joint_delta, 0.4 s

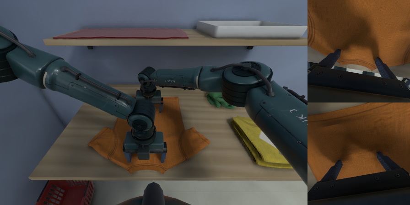R joints 97 -1 -111 58 -82 70 -122, 576 23 796, 18 0 -98, 0 -100 0, 104. L joints 112 15 -118 119 100 -61 95, 324 27 795, 0 0 -100, -1 -100 0, 105. Torso joints 266. Base. Head 0 38. Camera 115 0 1206, 79 0 -62, 0 -100 0

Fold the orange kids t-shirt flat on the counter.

R520510498528488497519486 L512510516505516489494486 B500500500 E500500
